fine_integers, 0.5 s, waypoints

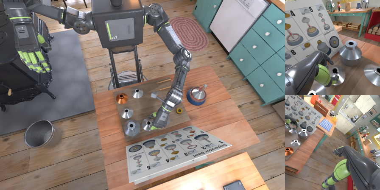R 369 -326 382, 0 0 -100, 100 0 0, 96, tips 15 -12 123, 21 106 124, 4 106 125, -13 107 122, -28 104 102. L 636 73 54, -14 -43 -89, -94 33 -1, 26, tips 15 -18 124, 15 -75 125, 6 -44 74, -10 -40 66, -22 -39 59. Base. Camera 825 -18 827, -43 10 -90, 19 98 1
36908,-32638,38217,-22193,-22190,-6,9600,1495,-1202,12307,2112,10563,12424,395,10632,12533,-1254,10667,12163,-2815,10435,10223,63628,7253,5422,15826,-22401,3896,2626,1525,-1794,12410,1514,-7484,12523,611,-4355,7407,-978,-4026,6574,-2168,-3940,5937,0,0,0

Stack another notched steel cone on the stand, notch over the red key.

36923,-32602,38218,-22202,-22199,-4,9600,1492,-1200,12307,2113,10562,12425,393,10631,12533,-1256,10666,12164,-2816,10434,10224,63625,7189,4073,15828,-22367,3930,1764,1536,-2459,12413,1526,-6801,12526,610,-4358,7354,-982,-4024,6561,-2132,-3948,5870,-4,7,2
